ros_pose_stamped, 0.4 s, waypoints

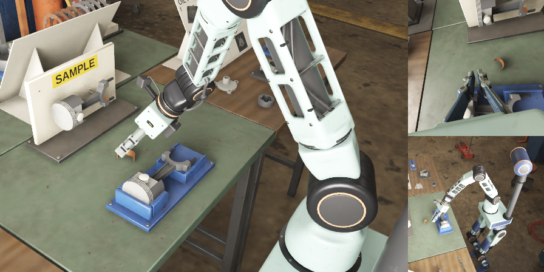R 538 -67 114, 57 13 -81, 15 -99 -5, 10. Base. Camera -18 589 788, 38 -71 -59, -85 -52 9
pose: {position: {x: 0.5385, y: -0.0668, z: 0.1143}, orientation: {x: -0.950, y: -0.066, z: -0.301, w: 0.047}}
gripper: {position: 0.0095}
base: {forward: 0.0000, left: 0.0000, turn_left: 0.000}

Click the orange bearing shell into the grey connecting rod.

pose: {position: {x: 0.5531, y: -0.0732, z: 0.1065}, orientation: {x: -0.952, y: 0.083, z: -0.294, w: -0.002}}
gripper: {position: 0.0098}
